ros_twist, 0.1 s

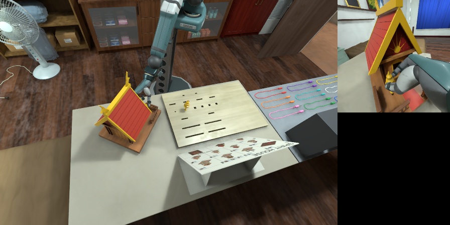R -38 -748 915, 43 -56 -71, -81 -59 -2, 10, tips 15 28 124, 15 61 126, 6 45 62. Base. Camera 153 -1187 1588, -7 54 -84, 97 25 8

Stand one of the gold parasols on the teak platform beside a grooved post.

twist: {linear: {x: 0.000, y: -0.001, z: -0.026}, angular: {x: -0.06, y: 0.00, z: 0.00}}
gripper: {position: 0.000}
thumb: {thumb_x: 0.000, thumb_y: 0.000, thumb_z: 0.000}
index: {index_x: 0.000, index_y: 0.000, index_z: 0.000}
middle: {middle_x: 0.000, middle_y: 0.000, middle_z: 0.000}
cmd_vel: {linear: {x: 0.000, y: 0.000}, angular: {z: 0.00}}
